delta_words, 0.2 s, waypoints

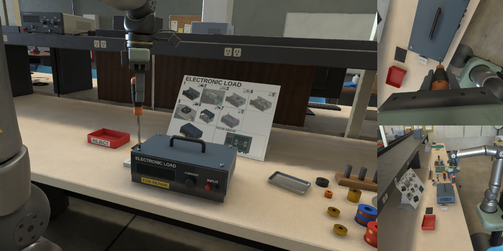R -121 130 650, 0 100 1, 15 1 -99, 31. Base. Camera 388, 2 30 95, 100 -6 0

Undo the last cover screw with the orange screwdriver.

R down 2 away 4 ccw 55 close 10 B501500500
